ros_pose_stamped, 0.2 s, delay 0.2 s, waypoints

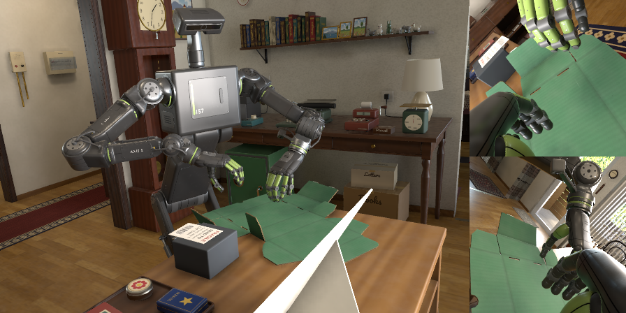R 365 -102 94, 20 30 -93, 53 77 36, 49, tips 15 15 124, 21 79 125, 5 79 125, -13 80 122, -28 80 109. L 477 17 59, -1 -2 -100, -6 100 -2, 55, tips 15 -14 124, 21 -82 125, 4 -86 125, -12 -85 122, -26 -83 111. Base. Camera 1386 -717 490, -82 52 -25, 55 83 -7
right_pose: {position: {x: 0.3650, y: -0.1019, z: 0.0944}, orientation: {x: 0.292, y: 0.939, z: 0.176, w: 0.054}}
right_gripper: {position: 0.0492}
right_thumb: {thumb_x: 0.0150, thumb_y: 0.0148, thumb_z: 0.1243}
right_index: {index_x: 0.0208, index_y: 0.0789, index_z: 0.1255}
right_middle: {middle_x: 0.0045, middle_y: 0.0791, middle_z: 0.1253}
right_ring: {ring_x: -0.0127, ring_y: 0.0796, ring_z: 0.1220}
right_little: {little_x: -0.0277, little_y: 0.0804, little_z: 0.1089}
left_pose: {position: {x: 0.4769, y: 0.0171, z: 0.0588}, orientation: {x: 0.028, y: -1.000, z: 0.012, w: 0.006}}
left_gripper: {position: 0.0548}
left_thumb: {thumb_x: 0.0153, thumb_y: -0.0142, thumb_z: 0.1243}
left_index: {index_x: 0.0209, index_y: -0.0818, index_z: 0.1252}
left_middle: {middle_x: 0.0039, middle_y: -0.0861, middle_z: 0.1251}
left_ring: {ring_x: -0.0124, ring_y: -0.0854, ring_z: 0.1216}
left_little: {little_x: -0.0265, little_y: -0.0833, little_z: 0.1107}
base: {forward: 0.0000, left: 0.0000, turn_left: 0.000}

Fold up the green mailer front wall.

right_pose: {position: {x: 0.3297, y: -0.0741, z: 0.0688}, orientation: {x: 0.381, y: 0.881, z: 0.259, w: 0.103}}
right_gripper: {position: 0.0447}
right_thumb: {thumb_x: 0.0152, thumb_y: 0.0154, thumb_z: 0.1240}
right_index: {index_x: 0.0208, index_y: 0.0773, index_z: 0.1253}
right_middle: {middle_x: 0.0035, middle_y: 0.0779, middle_z: 0.1250}
right_ring: {ring_x: -0.0127, ring_y: 0.0779, ring_z: 0.1219}
right_little: {little_x: -0.0280, little_y: 0.0807, little_z: 0.1095}
left_pose: {position: {x: 0.4849, y: 0.0098, z: 0.0313}, orientation: {x: 0.017, y: -1.000, z: 0.004, w: 0.005}}
left_gripper: {position: 0.0604}
left_thumb: {thumb_x: 0.0152, thumb_y: -0.0093, thumb_z: 0.1243}
left_index: {index_x: 0.0209, index_y: -0.0846, index_z: 0.1252}
left_middle: {middle_x: 0.0039, middle_y: -0.0849, middle_z: 0.1251}
left_ring: {ring_x: -0.0124, ring_y: -0.0846, ring_z: 0.1216}
left_little: {little_x: -0.0274, little_y: -0.0869, little_z: 0.1096}
base: {forward: 0.0000, left: 0.0000, turn_left: 0.001}
